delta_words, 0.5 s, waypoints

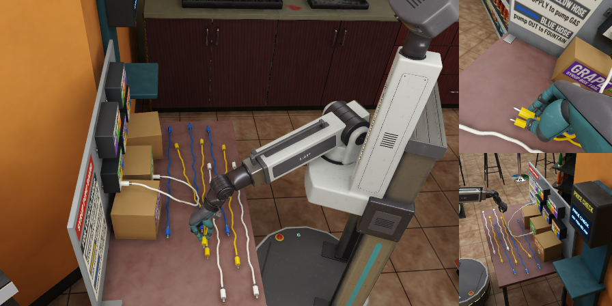R -17 1247 932, 27 94 -19, -95 29 8, 10, tips 15 36 122, 24 61 123, 6 60 123, -8 29 64, -17 31 56. Base. Camera 2095, 4 66 75, 100 -6 0

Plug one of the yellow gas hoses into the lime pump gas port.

R left 72 up 65 near 32 tipaway 8 cw 19 tipright 5 close 10t502517493i498492498m499490496r500500499l501500501 B500500500
